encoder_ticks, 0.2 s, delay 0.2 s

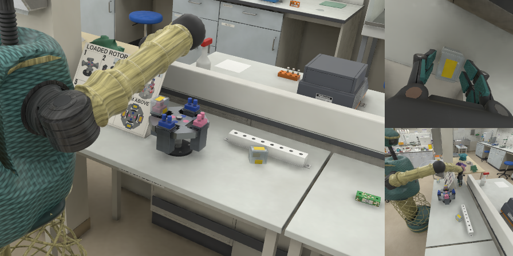R joints 107 -4 58 74 118 65 50, 780 234 50, 1 0 -100, 28 -96 0, 65. Torso joints 592. Base. Camera -518 -1110 881, 68 56 -46, 66 -74 7
3264,2005,2703,2887,3388,2783,2614,65,592,0,0,2048

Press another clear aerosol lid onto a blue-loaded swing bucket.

3264,2005,2703,2887,3388,2783,2614,38,592,0,0,2048
